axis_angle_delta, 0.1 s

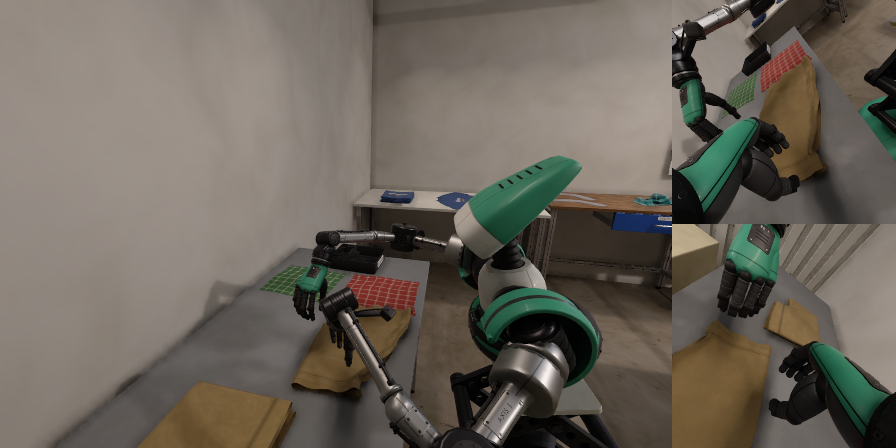R 584 -11 149, -1 1 -100, 30 96 1, 42, tips 15 19 124, 21 75 125, 4 76 125, -12 76 122, -28 78 109. L 458 137 135, 0 1 -100, -10 99 1, 42, tips 15 -18 125, 21 -75 126, 4 -75 126, -12 -76 122, -27 -78 109. Base. Camera 340 830 681, 20 -94 -29, -98 -20 -1

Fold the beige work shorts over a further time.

right position: 0.7 4.3 -1.4; rotation: 0.00 -0.03 1.00 4.2; gripper: 4.1; thumb: 0.0 0.0 0.0; index: 0.0 0.0 0.0; middle: 0.0 -0.1 0.0; ring: 0.0 0.0 0.0; little: 0.0 0.0 0.0
left position: -0.3 -0.3 -1.7; rotation: -0.03 -0.16 -0.99 2.0; gripper: 4.2; thumb: 0.0 0.0 0.1; index: 0.0 -0.1 0.0; middle: 0.0 0.0 0.0; ring: 0.0 0.0 0.0; little: 0.0 0.0 0.0
base: 0.0 0.0 0.0
